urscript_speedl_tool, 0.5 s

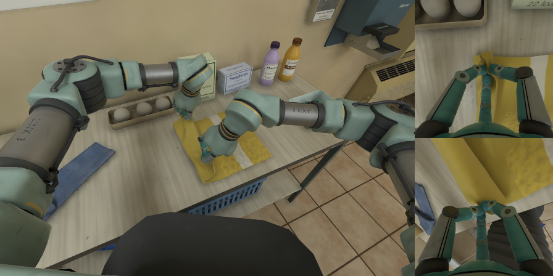R -3 492 333, -38 92 12, 61 34 -71, 0, tips 0 -7 140, 9 -5 145, -7 -3 146. L -95 496 537, -27 92 29, 62 -6 78, 7, tips 0 19 143, 4 3 146, -11 1 146. Base. Head 5 50. Camera 1454, 0 77 64, 100 0 0

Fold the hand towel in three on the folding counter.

speedl(in_tool([0.007, 0.002, 0.003, -0.01, 0.03, 0.58]), a=5) # right
rq_move(194) # right
set_thumb([0.000, 0.000, 0.000]) # right
set_index([0.000, 0.000, 0.000]) # right
set_middle([0.000, 0.000, 0.000]) # right
speedl(in_tool([-0.004, 0.006, 0.003, 0.01, 0.01, -0.60]), a=5) # left
rq_move(201) # left
set_thumb([0.000, 0.000, 0.000]) # left
set_index([0.000, 0.000, 0.000]) # left
set_middle([0.000, 0.000, 0.000]) # left
set_base([0.000, 0.000, 0.000])
set_head([0.00, 0.00])
